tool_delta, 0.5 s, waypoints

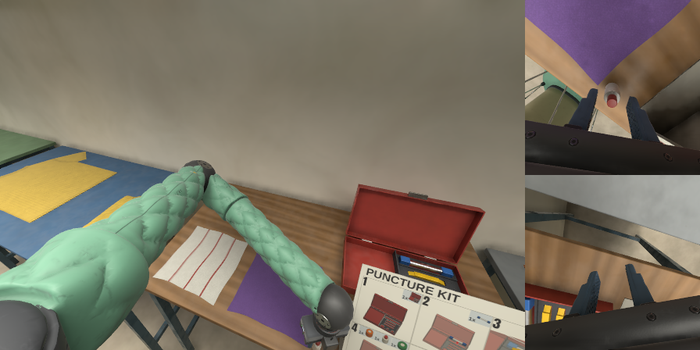R 782 665 225, 0 100 0, 16 0 -99, 38. L 155 709 215, 0 100 0, 99 0 16, 43. Base. Camera 758, 0 56 83, 100 0 0

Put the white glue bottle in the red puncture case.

R500500500 L499500520500500500500 B500500500
